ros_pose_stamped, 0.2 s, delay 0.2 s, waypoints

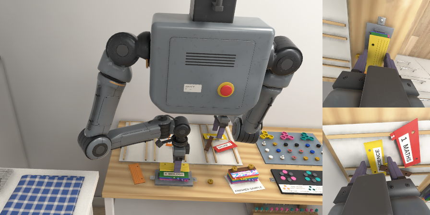R 462 -205 802, 0 9 -100, -99 -15 -1, 62. L 138 37 843, 0 0 -100, -100 0 0, 49. Base. Camera -809 143 1692, 86 -2 -51, 0 -100 5
right_pose: {position: {x: 0.4624, y: -0.2048, z: 0.8021}, orientation: {x: -0.757, y: 0.652, z: 0.032, w: 0.034}}
right_gripper: {position: 0.0622}
left_pose: {position: {x: 0.1376, y: 0.0371, z: 0.8427}, orientation: {x: -0.709, y: 0.705, z: 0.001, w: 0.002}}
left_gripper: {position: 0.0492}
base: {forward: 0.0000, left: 0.0000, turn_left: 0.000}

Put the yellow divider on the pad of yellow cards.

right_pose: {position: {x: 0.4621, y: -0.2036, z: 0.7848}, orientation: {x: -0.753, y: 0.656, z: 0.035, w: 0.037}}
left_pose: {position: {x: 0.1382, y: 0.0373, z: 0.8118}, orientation: {x: -0.709, y: 0.705, z: 0.001, w: 0.002}}
left_gripper: {position: 0.0432}
base: {forward: 0.0000, left: -0.0005, turn_left: 0.000}
